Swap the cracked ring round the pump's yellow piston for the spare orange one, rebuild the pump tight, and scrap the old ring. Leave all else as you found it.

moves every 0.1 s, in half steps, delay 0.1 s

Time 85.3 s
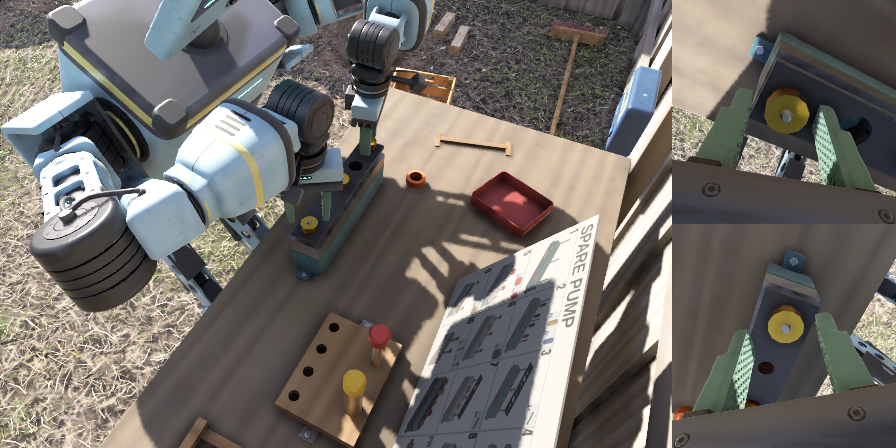C550 R485659386500600499400500495046e434606329 L514666440500600500473500404046e544610511

R500534500
R500524500500510500500
R500512500502542499500
R500504500500580500500
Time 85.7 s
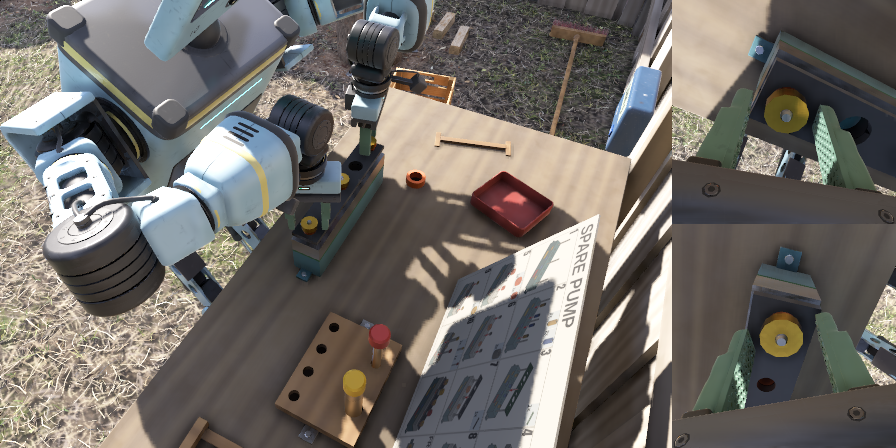C550 R485666387501600499400501504046e435608329 L514666440500600500473500404046e544610511

R500500500500600500500e496476508
R500498500500604500500
R500498500500604500500
R500500500500604500500
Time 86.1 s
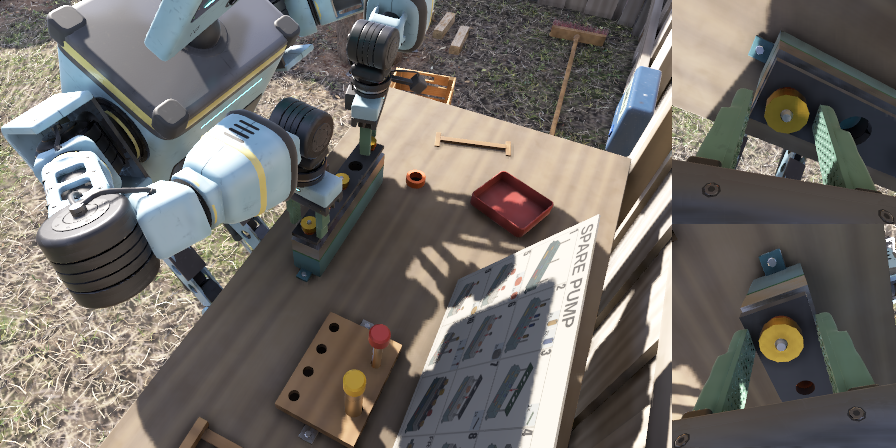C550 R485666387501600499424501565046e434605330 L514666440500600500473500404046e544610511

R502500499500604500500e496474511
R502500499500602500500
R500500500500604500500
R500500500500596500500
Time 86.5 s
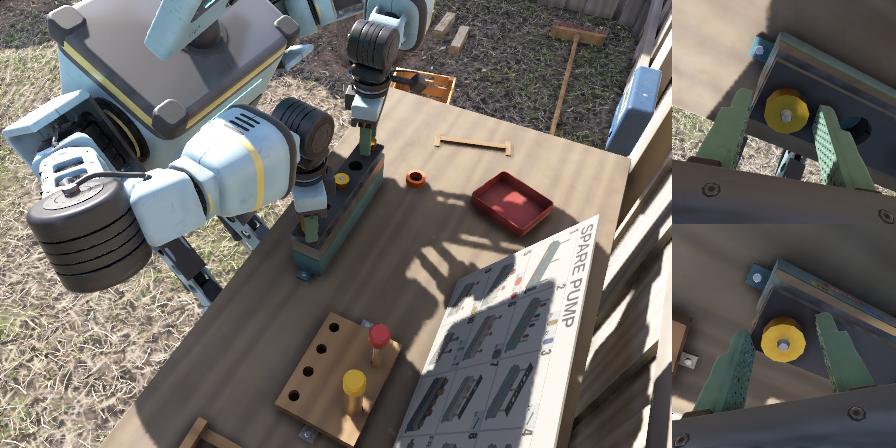C550 R485666387500600499490501599046e433600331 L514666440500600500473500404046e544610511

R500500500500560500500
R500500500500522500500
hold
hold
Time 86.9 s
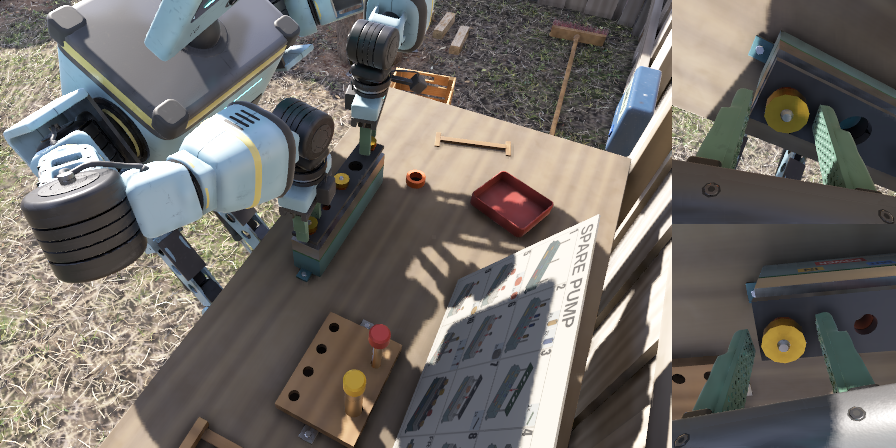C550 R485666387501600500536500593046e432598332 L514666440500600500473500404046e544610511

R502498499500500500492 L502500499500500500492
R502498499500500500460 L502502496500500500460
R502498499500500500460 L502502496500500500460
hold
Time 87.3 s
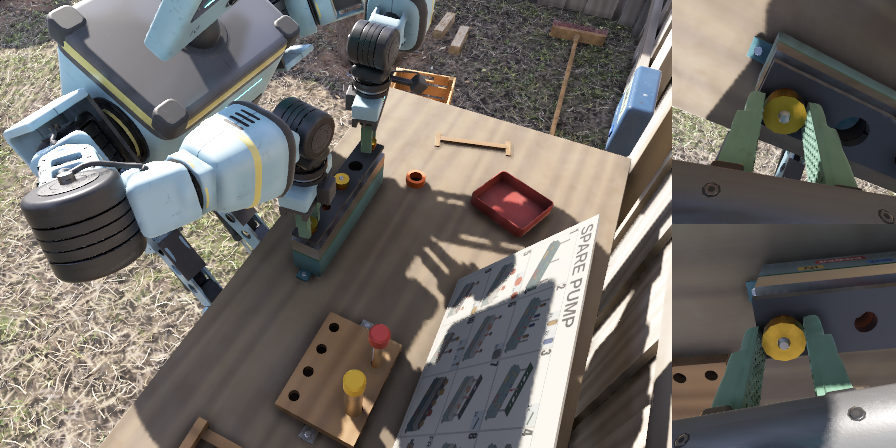C550 R486666386501600499536500593029e432598332 L515666439500600500473500404029e544611511

hold
R502500499500492500500 L502502499500492500500
R500500500500454500500e502504499 L502502499500454500500
R500498500500412500500 L502500499500412500500
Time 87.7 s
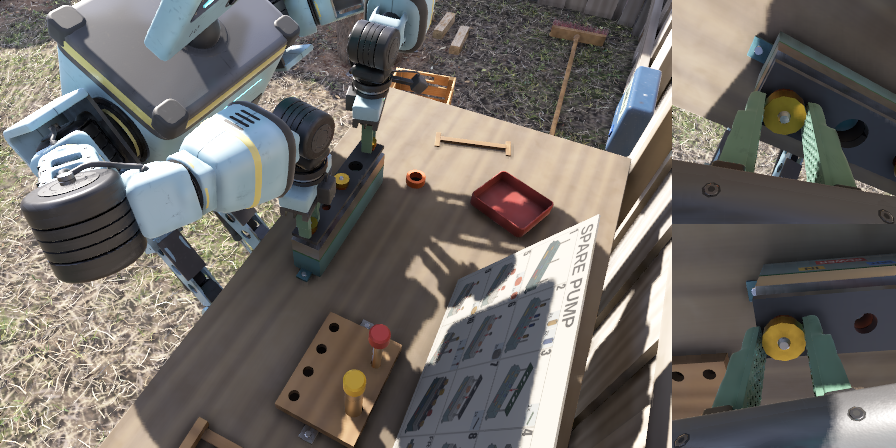C550 R486666386500600499530500595028e432598332 L515666439500600500479500402028e544611510

R500498500500390500500 L500500500500392500500e494480505
R500498500500386500500 L500500500500388500500
R500498500500386500500e504522492 L500500500502386499500e493476500
R500498500500386500500 L500500500502386499500
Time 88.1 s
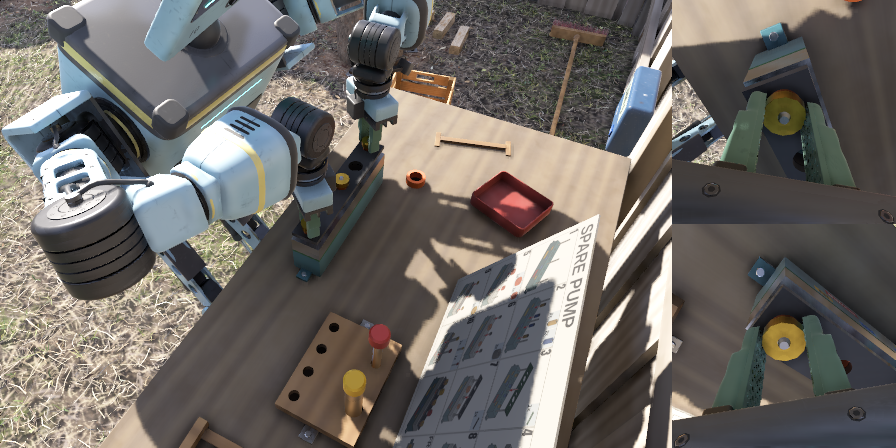C550 R486666386500600499453501588028e434602331 L515666439500600500554500416027e543607511

R500498500500386500500 L500500500502386499500e492476503
R500498500500386500500 L501500502502386499500
R500498500500386500500e504518495 L500500503502386499500
R500498500500388500500 L500500503502386499500e488474501
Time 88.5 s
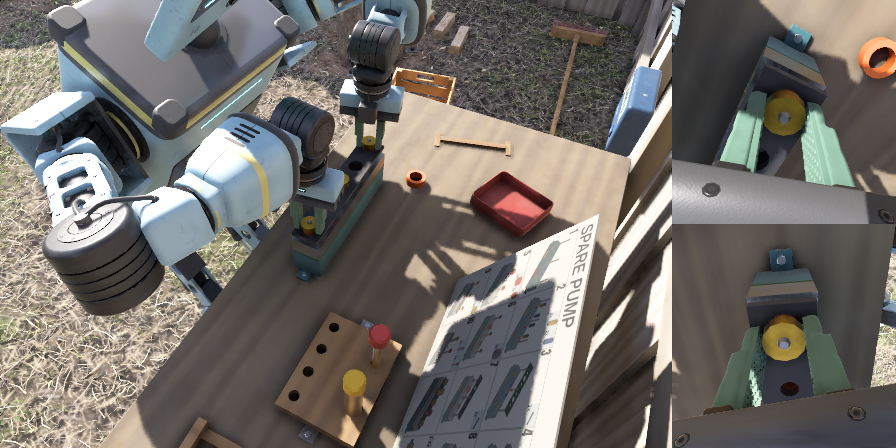C550 R486666386500600499403501524028e435608329 L515666439500600500599500484027e541602511

R500498500500388500500 L498500501502386499500
R500496500500386500500e504520495 L498500501502386499500
R500496500500386500500 L498498501502388499500
R500496500500386500500e503516498 L498498501502388499500e486470498
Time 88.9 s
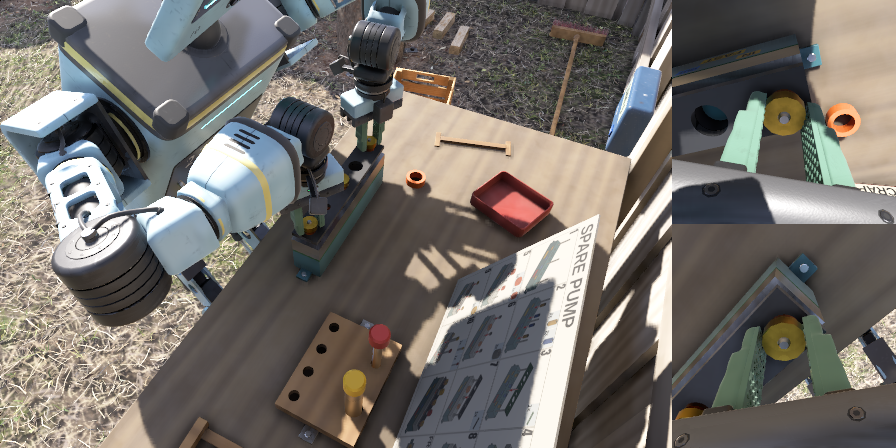C550 R486666386501600499417500445028e436612328 L515666439500600500578500563027e538598511

R500496500500386500500 L498498501502386499500
R500496500500386500500 L498498501502386499500
R500496500500390500500e504514499 L498498501502388499500
R500496500500392500500 L498498501502390499500e493486498
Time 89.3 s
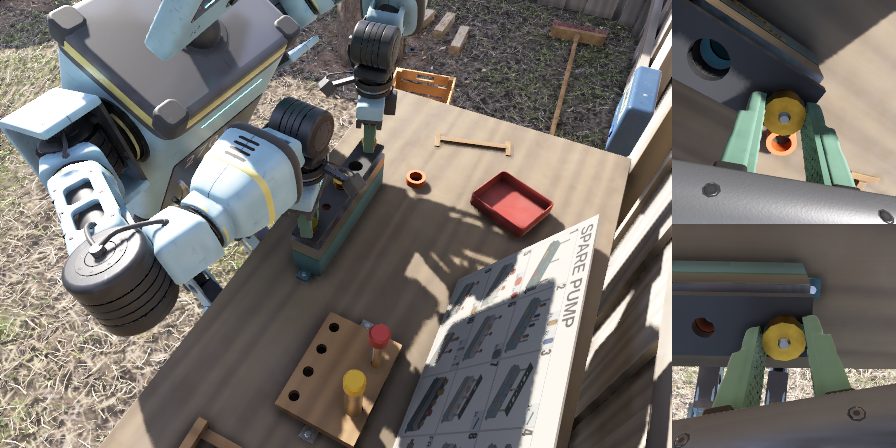C550 R486666386501600499485499401028e437616327 L515666439500600500506500600027e536592511

R500496500500390500500 L498498501502390499500
R500496500500392500500 L498498501502394499500
R500496500500428500500 L498498501502430499500
R500496500500472500500 L498498501500472500500
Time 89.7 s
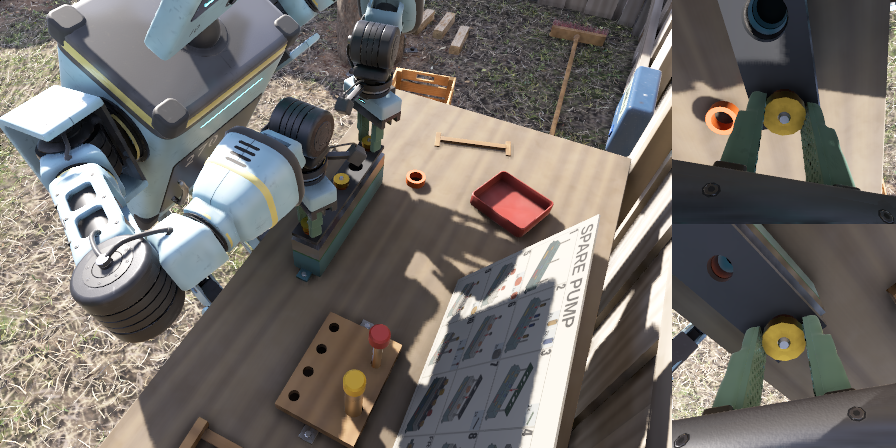C550 R486666386501600499558499419028e437620327 L515666439500600500435500576027e534589511

hold
hold
R500496500500500500510 L498498501501500502511
hold
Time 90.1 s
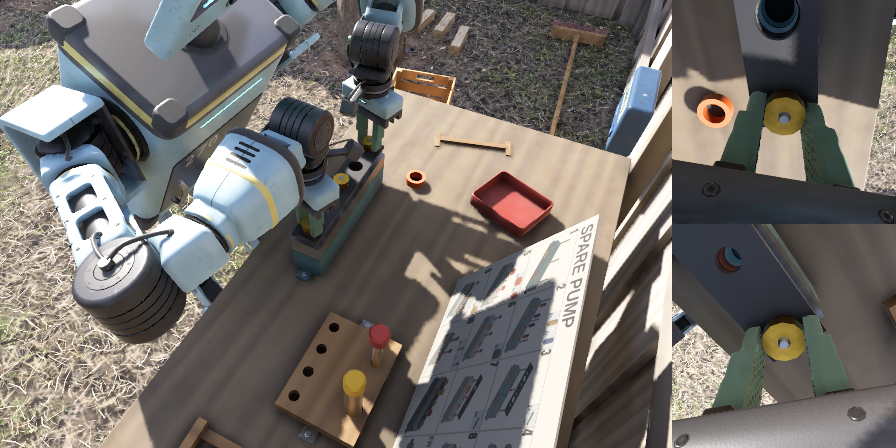C550 R486666386501600499562499422028e438621327 L515666439500600500431500572027e533588511

hold
hold
R500502500500506500500 L502500499500506500500
R500500500500542500500e496486501 L499500498500544500500e524540502
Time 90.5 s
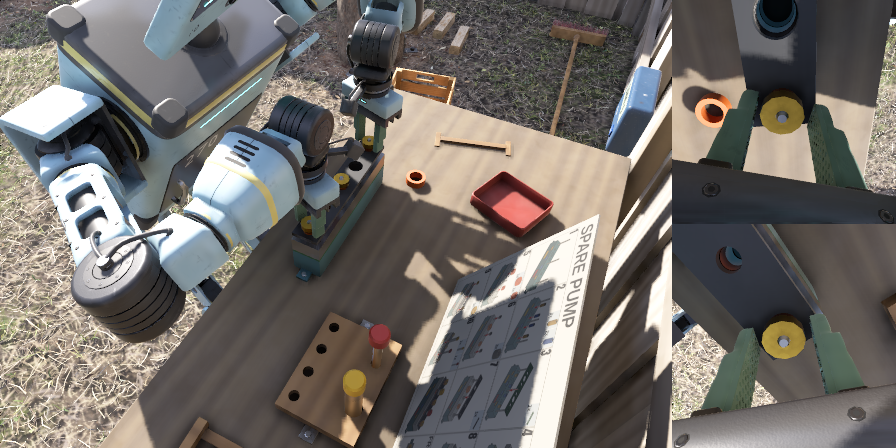C550 R486665386501600499562499422038e438621327 L515666439499600500431500572038e533588511

R500500500500586500500 L499500498500586500500e546582505
R500500500501608502500 L501502502500608500500
R500500500501612502500 L503502500498612501500
R499500498500614500500e493480500 L499500498498614501500
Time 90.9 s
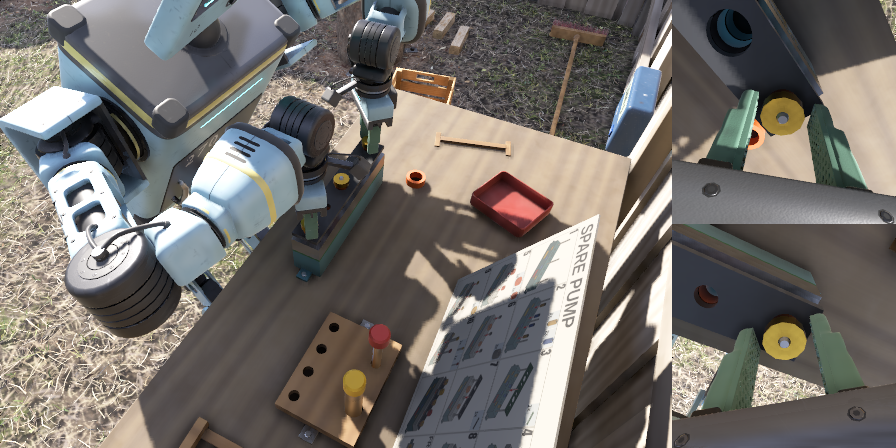C550 R486665386501600499505499400038e437618327 L515666440500600500486500599038e540600511

R498500501500614500500 L499500498500614500500
R498500501500614500500 L500500500500614500500
R500500500500614500500e494480502 L500500500500612500500
R500500500500614500500 L500500500498612501500
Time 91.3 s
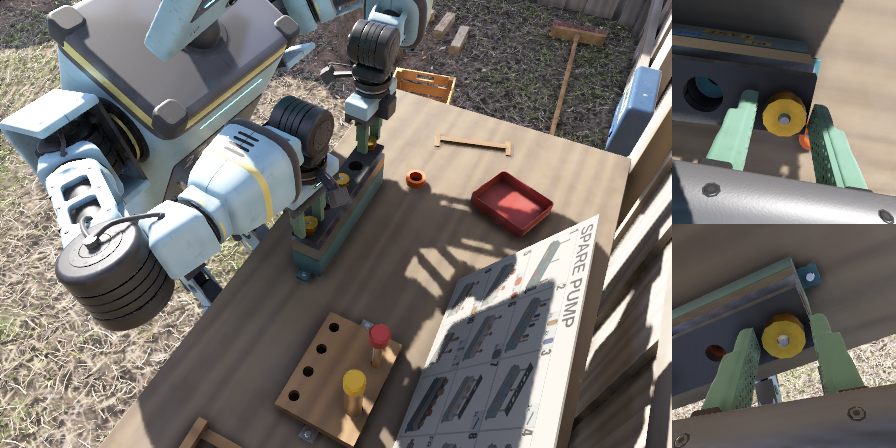C550 R485665386501600499429500429038e436614328 L515666439500600500564500577038e542606511

R500500500500614500500e494476505 L500500500498614501500e506516501
R500502500500612500500 L500500500500614500500
R500500500500612500500 L500500500500614500500
R500500500500614500500e495476506 L499502498500614500500e505518496
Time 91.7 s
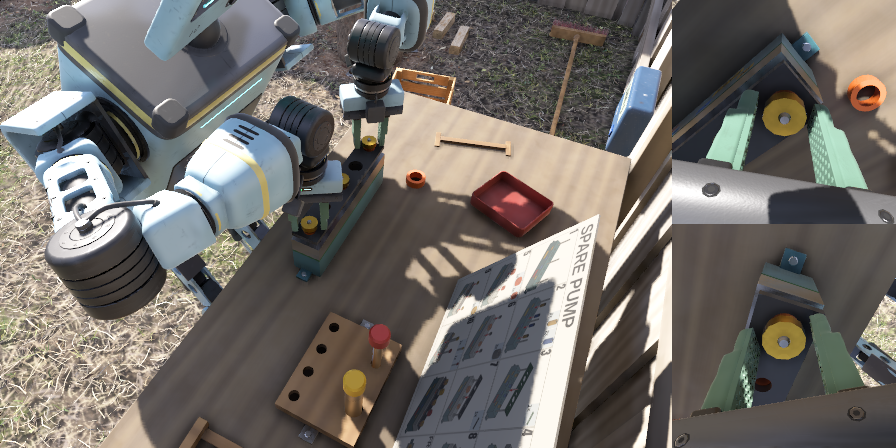C550 R486666386501600499400501505038e435609328 L515666439500600500600500504038e543610511

R500500500500614500500 L500502500500614500500
R500500500500614500500 L500500500500614500500
R500500500500614500500e494474509 L500500500500612500500e504512499
R502500499500612500500 L502500499500610500500e500500500
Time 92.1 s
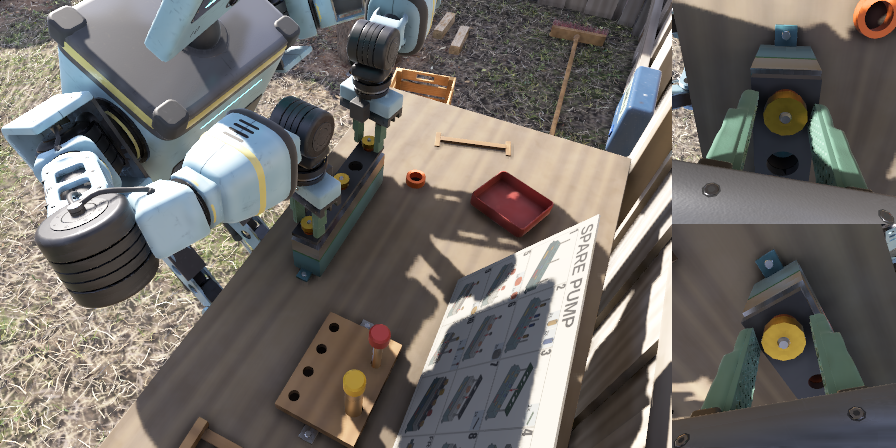C550 R485666386500600499437501578038e434605330 L515666439500600500570500428038e545614510

R500500500500610500500 L500500500500610500500
R500500500500610500500 L500500500501612502500e503510498
R500500500500612500500 L500500500501612502500
R500500500500612500500 L500500500500612500500
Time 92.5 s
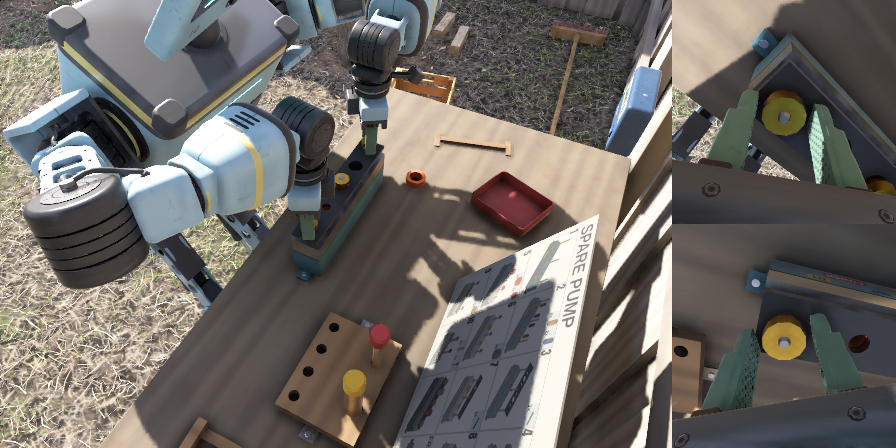C550 R486666386501600499514501599038e433599332 L515666439500600500495500400038e545616510

R498502501500612500500e495470516 L500502500500614500500e503518498
R500500500500614500500 L500500500500614500500
R500498500500614500500 L500500500500614500500e502512496
R500500500500614500500 L499500498500614500500
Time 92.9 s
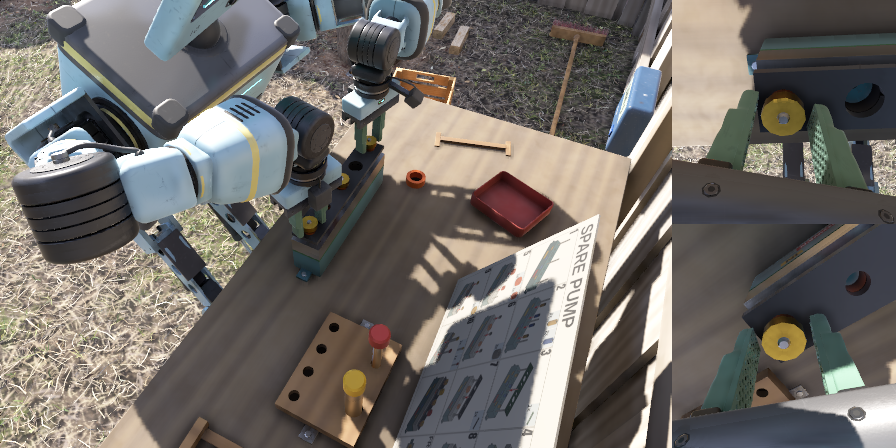C550 R485666386501600500583500556038e431593335 L515666439500600500423500436038e546620509

R500500500500610500500 L500500500500610500500
R500500500500576500500e496476518 L500500500500576500500
R502500499500532500500 L500500500500532500500
R500500500
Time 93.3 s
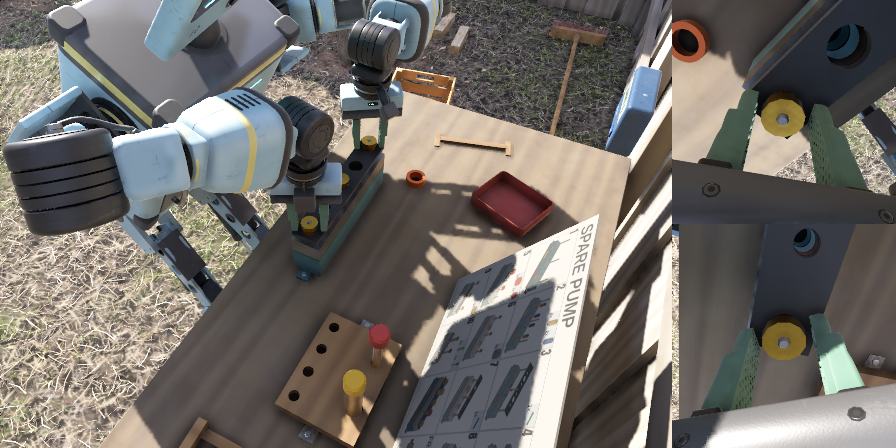C550 R486666386501600499600499495038e430587338 L515666439500600500400500496038e547623508

L500500500
R500500500500500500461 L500500500500500500462
hold
hold
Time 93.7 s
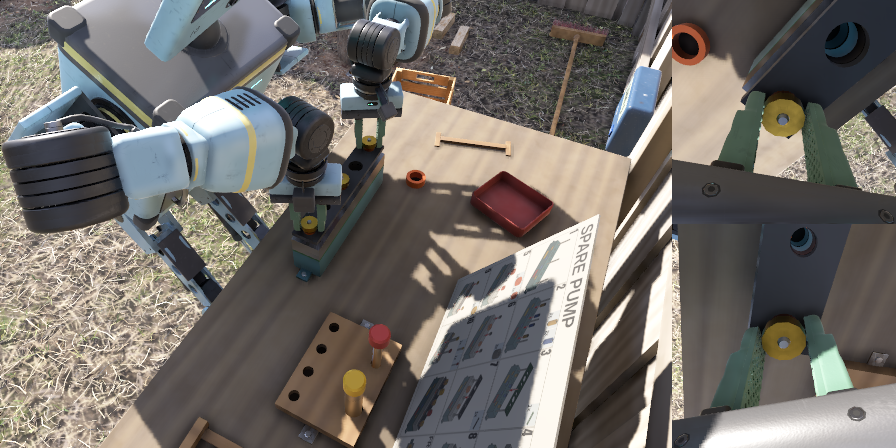C550 R486666386501600499600499494029e430587338 L515666439500600500400500497028e547623508

hold
R500500500500496500500 L498500501501496502500
R500500500500460500500e509540476 L498500501501462502500e498488501
R500500500500418500500e515570461 L498500501500418500500
R500500500500394500500 L498500501500392500500
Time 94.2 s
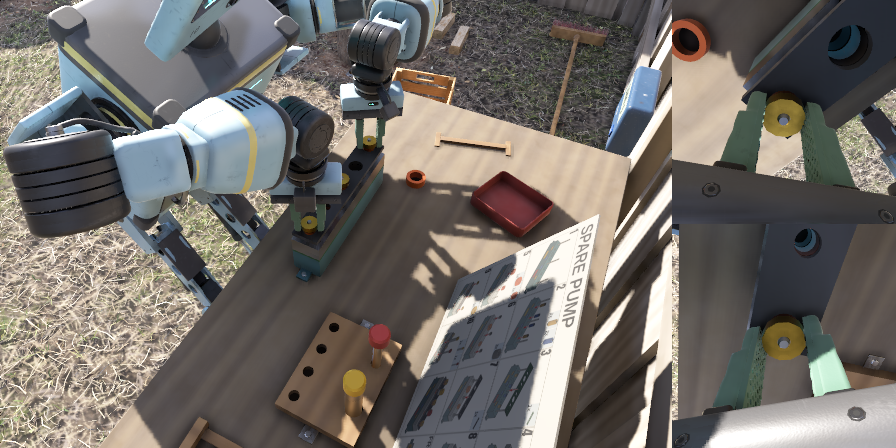C550 R486666386501600499600499505028e431590336 L515666439500600500401500487027e546622508

R500500500500386500500 L498500501500386500500e496482501
R500498500500386500500 L497500500500386500500
R500498500500386500500 L497500500500386500500
R500498500500386500500 L497500500500386500500e496482501
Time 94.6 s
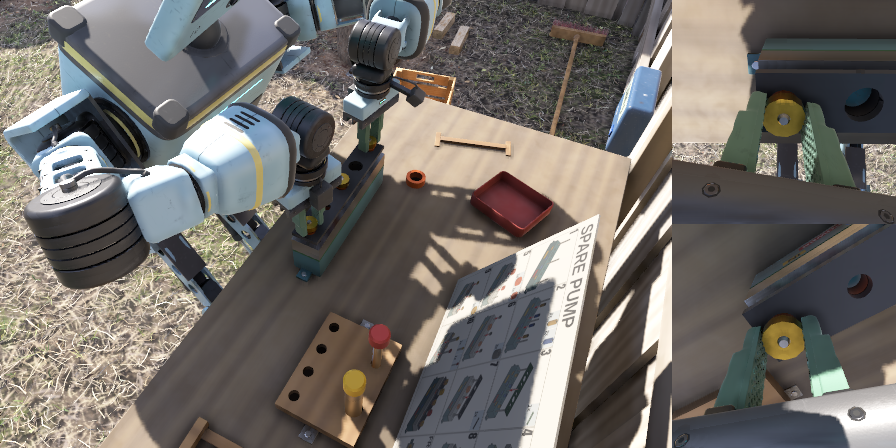C550 R486666386501600499565500576027e433600331 L515666439500600500442500419027e546619509

R500498500500386500500 L497500500500386500500
R500498500500386500500e505520494 L497500500500386500500
R500498500500388500500 L497500500500386500500
R500498500500388500500 L497500500500386500500e494478502
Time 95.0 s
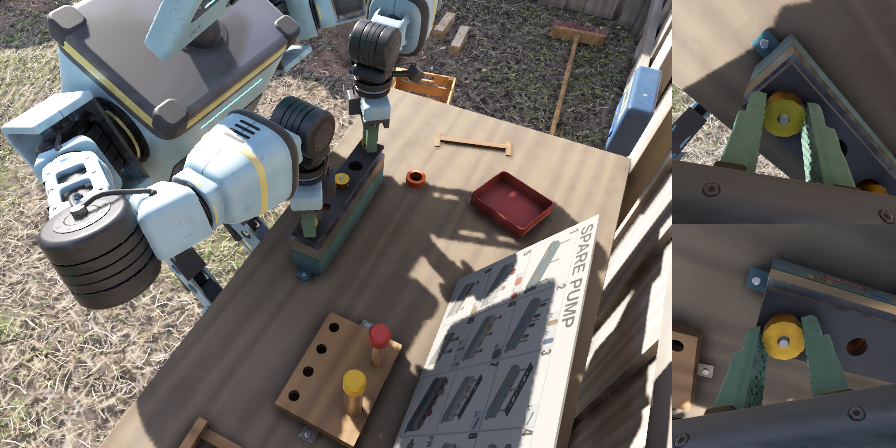C550 R486666386500600499487501599027e434606329 L515666439500600500521500402027e545615510

R500498500500386500500 L497498500500386500500
R500498500500386500500e504518495 L497498500500386500500
R500498500500386500500 L499498498500386500500
R500498500500388500500 L499498498502388499500e493478498
